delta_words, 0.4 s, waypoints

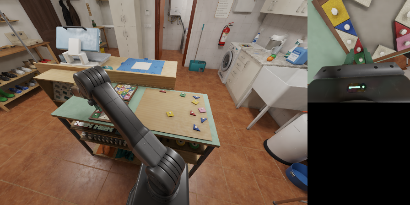R -438 624 610, 0 100 0, 86 0 -51, 29. Base. Head 11 42. Camera 666, 0 67 74, 100 0 0

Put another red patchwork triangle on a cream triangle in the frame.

R right 59 up 40 away 31 tipaway 0
